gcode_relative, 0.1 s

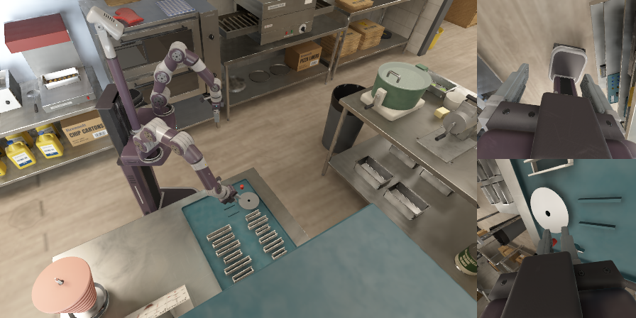R 526 -356 90, 49 31 -81, -71 -40 -58, 18. L 398 187 229, 0 0 -100, 0 -100 0, 94. Base. Camera 546 -1235 1398, -1 67 -75, 100 1 0

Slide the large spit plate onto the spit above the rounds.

T1 G91 G1 X0.4 Y0.2 Z-3.2 A-0.1 B-0.3 C-0.1 S18.3
